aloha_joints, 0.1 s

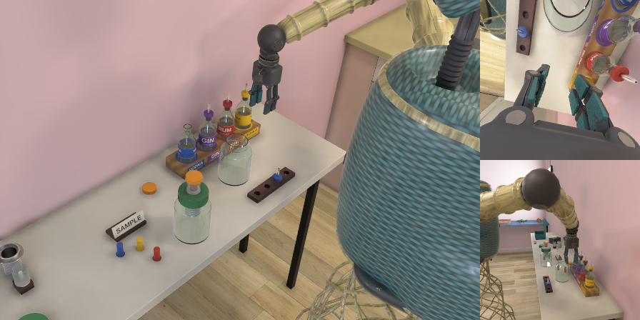R joints 118 64 46 123 90 68 -24, 595 -333 216, 1 0 -100, 98 -20 1, 48. Torso joints 800. Base. Camera -39 1032 1197, 35 -69 -63, -85 -51 8
[2.068, 1.108, 0.798, 2.149, 1.576, 1.183, -0.410, 0.43, 0.800, 0.000, 0.000, 0.000]

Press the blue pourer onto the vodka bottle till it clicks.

[2.012, 1.101, 0.787, 2.225, 1.494, 1.142, -0.304, 0.43, 0.801, 0.000, 0.000, 0.000]
